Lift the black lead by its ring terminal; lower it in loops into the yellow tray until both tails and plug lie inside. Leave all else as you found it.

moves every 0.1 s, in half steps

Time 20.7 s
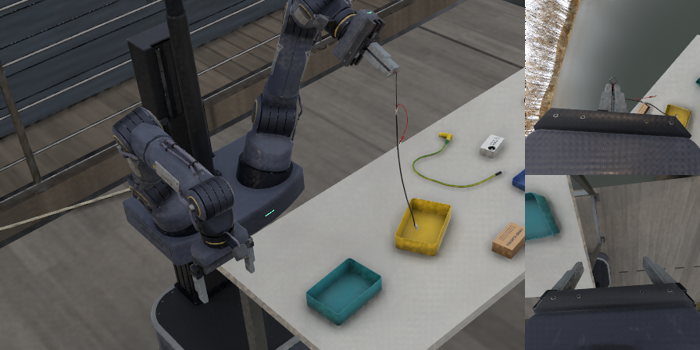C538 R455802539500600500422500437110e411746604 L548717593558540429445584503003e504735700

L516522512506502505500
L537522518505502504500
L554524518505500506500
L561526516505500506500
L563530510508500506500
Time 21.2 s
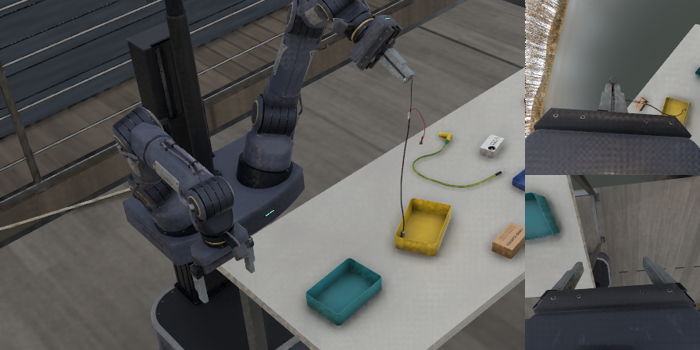C538 R455802539500600500422500437110e411746604 L558724596555547431441581508003e508736702

L557534508508500506500
L544540508510498507500
L530542510511498508500
L513550512513500510500
L499556512514500511500
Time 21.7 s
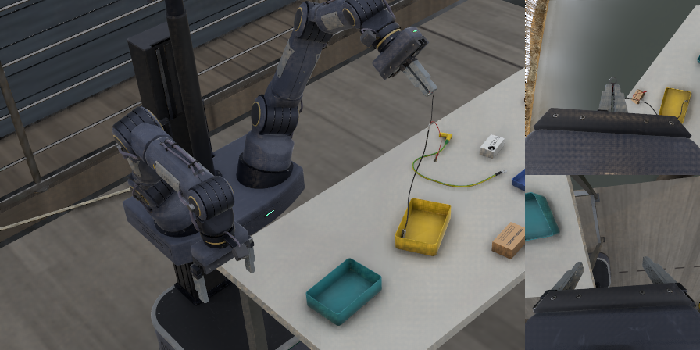C538 R455802539500600500422500437110e411746604 L568735598552557436436575515003e512738700

L490562513514500511500
L482564511515500514500
L473568512515500514500
L466568512516500512500
L458564509516500512500
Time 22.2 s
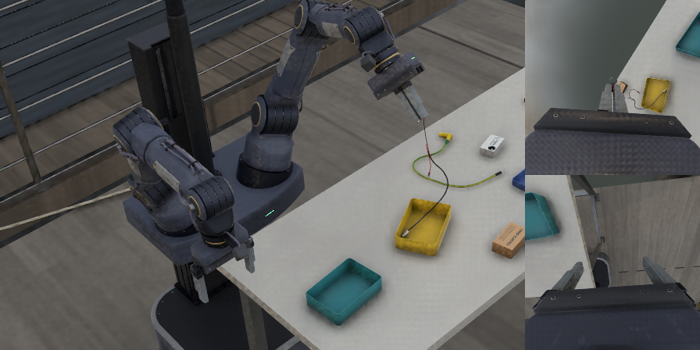C538 R455802539500600500422500437110e411746604 L563752600545570445428565524003e512738703

L455556506513500512500
L463554502513500512500
L476552499514500511500
L500552493514500511500
L521552488513500510500
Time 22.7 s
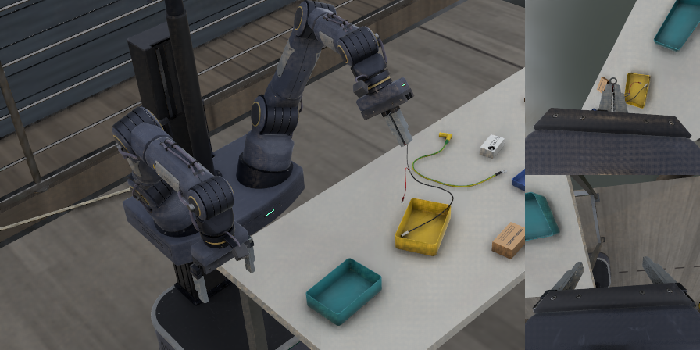C538 R455802539500600500422500437110e411746604 L556767600537581455422554532003e513739700

L535556484510500510500
L536558479508500509500
L525562471506500505500
L510562460505500504500
L499562449505500504500
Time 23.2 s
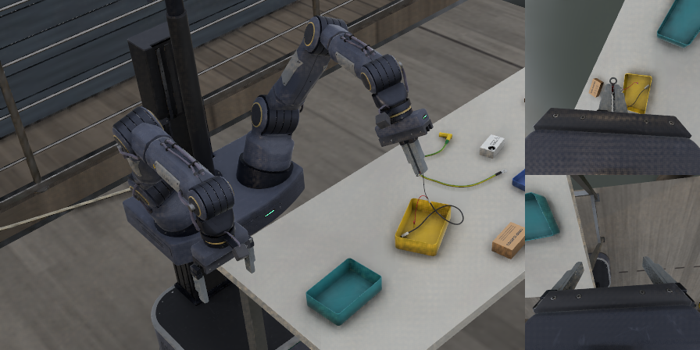C538 R455802539500600500422500437110e411746604 L563783593532587461418546536003e518744688

L494562438
L500554430
L509544424
L516534429498500499500
L514524445497500498500
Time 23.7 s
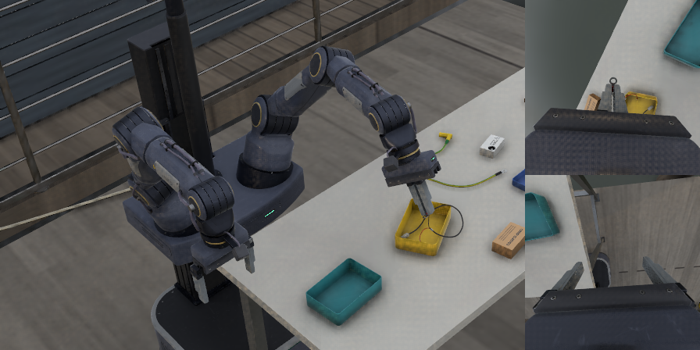C538 R455802539500600500422500437110e411746604 L564797574530588463418544536003e520756669

L509512469
L503502490
hold
hold
hold
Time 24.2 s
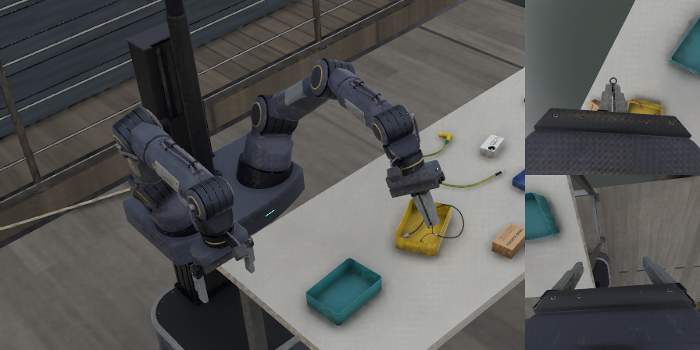C538 R455802539500600500422500437110e411746604 L565798570531587462418545536003e520760665

hold
hold
hold
hold
hold
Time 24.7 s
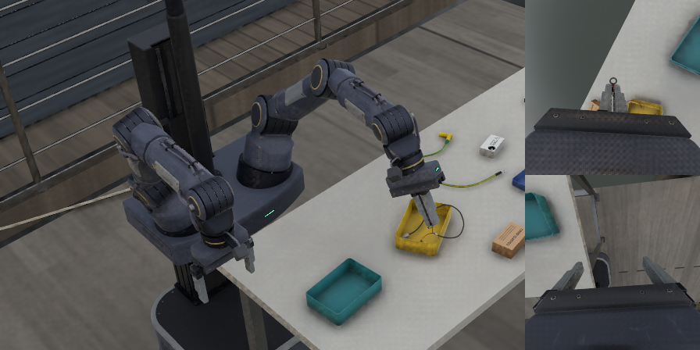C538 R455802539500600500422500437110e411746604 L565798570531587462418545536003e520760665

L478494509503500502500
L456490515508500506500
L436486522511500508500
L425486526511500508500
L412486534510500507500
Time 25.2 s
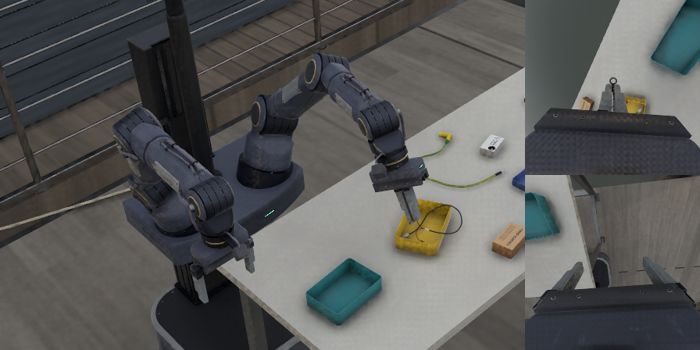C538 R455802539500600500422500437110e411746604 L556797573528590467416540538003e516756667

L404488540508500509500e481462536
L401496551508500509500e485462544
L402504556510500507500
L403508559508500506500
L412512556507500508500
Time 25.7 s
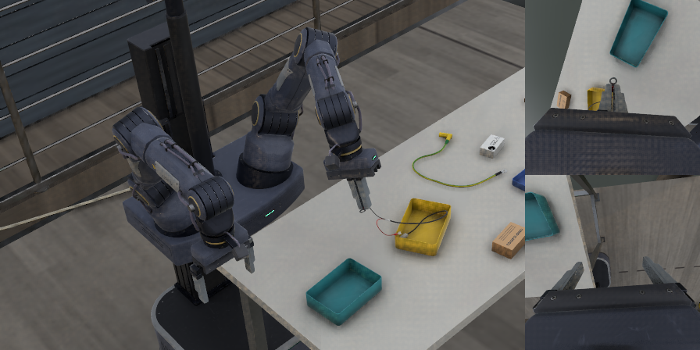C538 R455802539500600500422500437110e411746604 L531796585522594474414532541003e510745680

L426512552507500508500
L441510541508500506500
L466504525
hold
L499500504
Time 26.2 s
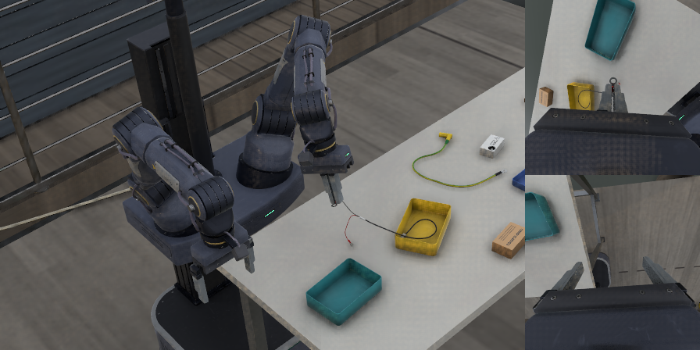C538 R455802539500600500422500437110e411746604 L516798594518596478413526542003e508741686

hold
hold
hold
hold
L518476506494500495500
